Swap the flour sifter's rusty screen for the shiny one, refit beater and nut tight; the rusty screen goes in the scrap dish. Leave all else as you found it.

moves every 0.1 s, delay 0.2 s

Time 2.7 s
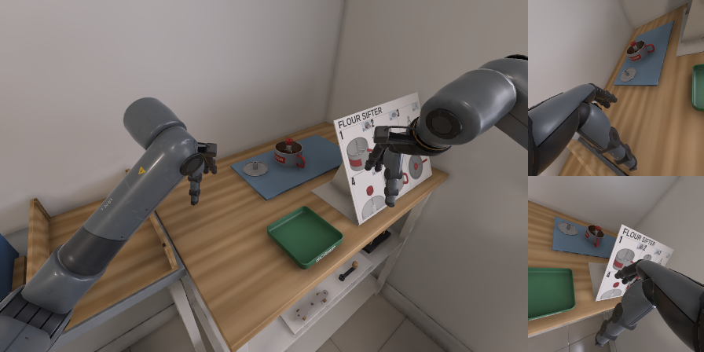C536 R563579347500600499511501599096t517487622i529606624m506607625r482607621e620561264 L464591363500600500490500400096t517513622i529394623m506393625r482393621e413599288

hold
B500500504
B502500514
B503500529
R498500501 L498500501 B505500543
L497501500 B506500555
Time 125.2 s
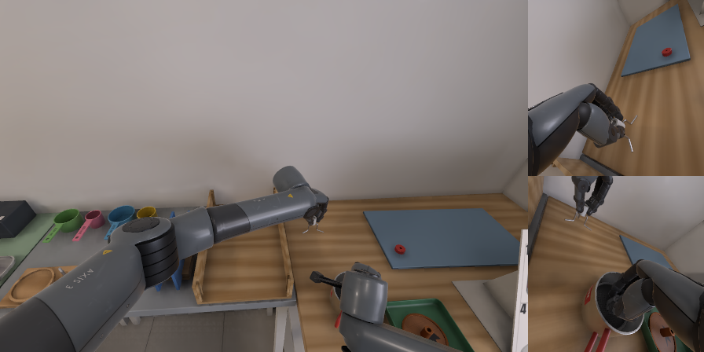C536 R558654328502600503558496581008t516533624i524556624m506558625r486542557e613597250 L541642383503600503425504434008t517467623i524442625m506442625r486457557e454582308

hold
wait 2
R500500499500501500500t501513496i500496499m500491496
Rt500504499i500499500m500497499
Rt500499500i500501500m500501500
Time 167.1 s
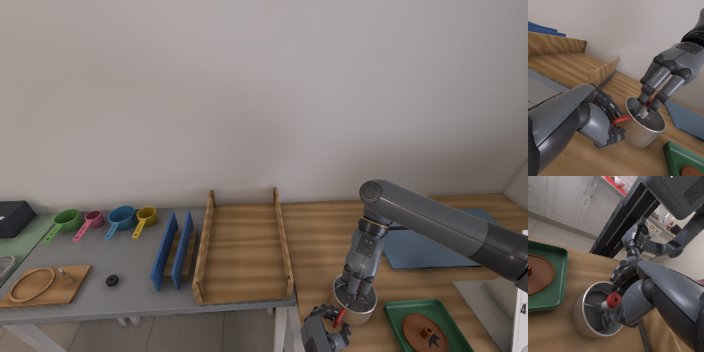C536 R559642326499600500446499416033t517522624i526571625m506572625r487540567e609575274 L544653312570550550558500419018t517470623i525436625m506436624r487460567e439629254

R500499500t500505500i500495500m500494500
R500499500500501500500i500495500m500494500
Rt500504500i500495500m500494500
Rt500499500i500495500m500494500
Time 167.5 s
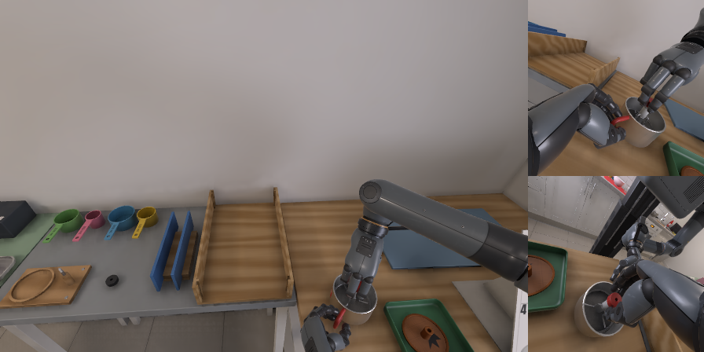C536 R559641326500600500445500417025t517526624i525567625m506567625r487540567e609575274 L544653312570550550558499419018t517470623i525436625m506436624r487460567e439629254

Ri500495500m500499499
Rt500507499i500497499m500496498
R501500500500502500500t502524493i499491497m500490495r500500498
R500500501500506500500t504536486i499485494m500483493r500500497
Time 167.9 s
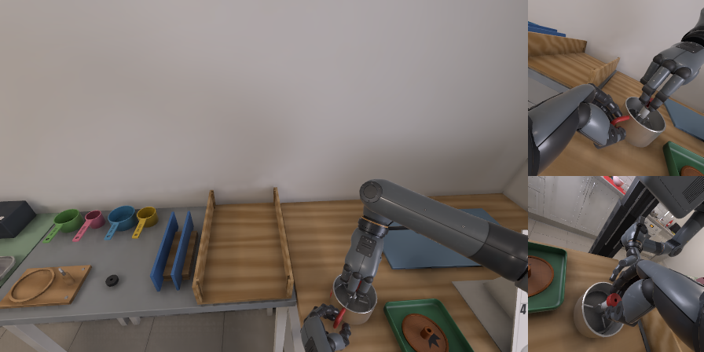C536 R559641326500600500445500417022t517525624i525563625m506564625r487540567e609575274 L544653312571550550558500419018t517470623i525436625m506436624r487460567e439629254

R500500500500513500500t503529489i499487495m500486494
R500500499500529500500i499486495m500484494r500500497
R500500499500544500500t504527490r500500497
R500500500500549500500t504529489i499486495m500483493e525490466
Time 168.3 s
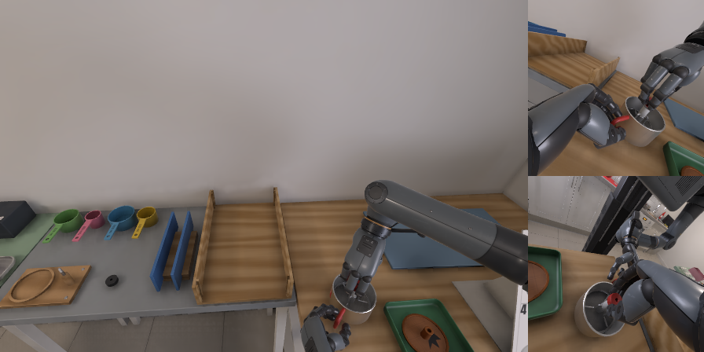C536 R559642326500600499421500439018t516529623i525562624m506564625r487540563e613575270 L544653312571550550558499419018t517470623i525436625m506436624r487460567e439629254

R500500500501548501500t505533486i499484494m500481491r500500497
R500500500501543501500t506536484i499482493m500480490
R500500500500539500500t506538483i498481493m500479490r500500497
R499500500500535500500r500501498
